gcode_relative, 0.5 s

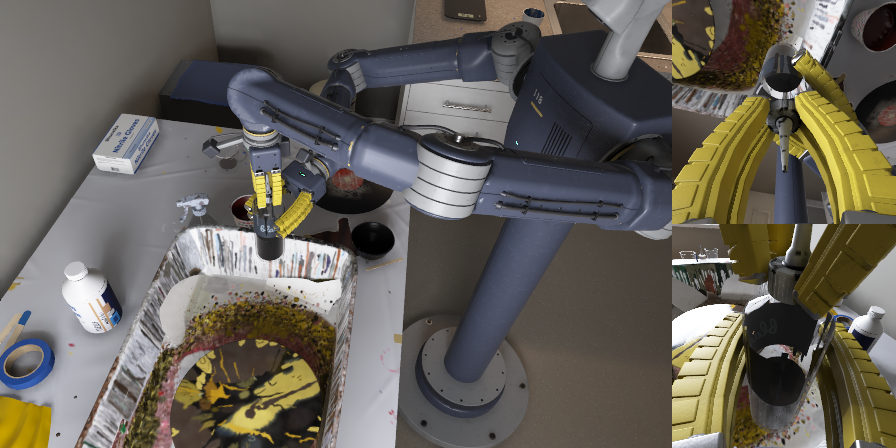R 684 -54 317, 81 57 -15, 57 -82 1, 60. L 672 -62 381, 0 0 -100, -3 -100 0, 20. Camera 774 647 1105, -22 -62 -75, -96 29 4

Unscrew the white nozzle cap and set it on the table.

T1 G91 G1 X0.0 Y0.0 Z0.0 A0.0 B0.0 C0.0 S51.6
T2 G91 G1 X0.0 Y0.1 Z0.8 A-0.1 B-0.2 C37.2 S11.4
